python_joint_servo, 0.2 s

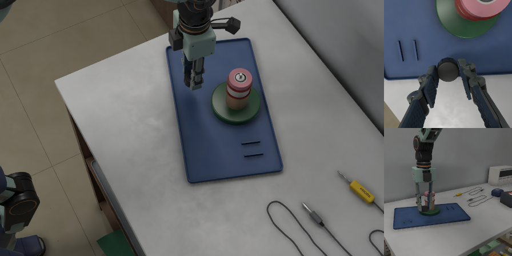R joints -6 49 0 81 -1 50 7, 611 63 88, 0 0 -100, 0 -100 0, 34. Torso joints 399. Camera 320 -605 1143, 20 44 -87, 93 -36 3
arm.servo_j([-0.107, 0.847, 0.005, 1.421, -0.012, 0.870, 0.117])
arm.gripper.move(0.034)
torso.move(0.399)

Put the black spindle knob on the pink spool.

arm.servo_j([-0.086, 0.820, 0.006, 1.332, -0.011, 0.991, 0.096])
arm.gripper.move(0.030)
